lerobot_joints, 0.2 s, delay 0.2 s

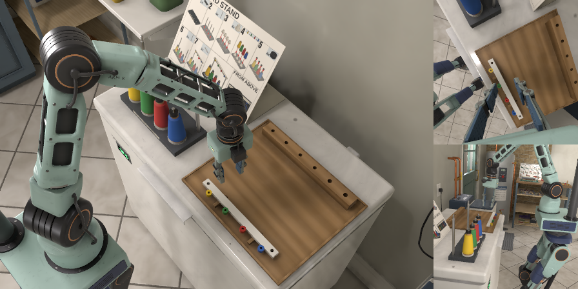R joints -21 21 -43 117 23 47 -111, 440 -107 163, 5 2 -100, 96 -27 4, 46. Torso joints 399. Base. Camera -35 -553 1209, 40 42 -82, 72 -70 -1
{"j1.pos": -20.5, "j2.pos": 21.3, "j3.pos": -42.9, "j4.pos": 117.2, "j5.pos": 23.2, "j6.pos": 46.8, "j7.pos": -110.5, "grip.pos": 33, "t1.pos": 399.1, "forward.pos": 0.0, "left.pos": 0.0, "turn_left.pos": 0.0}

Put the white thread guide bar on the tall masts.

{"j1.pos": -9.4, "j2.pos": 29.2, "j3.pos": -38.4, "j4.pos": 118.4, "j5.pos": 27.3, "j6.pos": 40.7, "j7.pos": -131.2, "grip.pos": 33, "t1.pos": 398.4, "forward.pos": -0.2, "left.pos": 0.2, "turn_left.pos": 0.0}
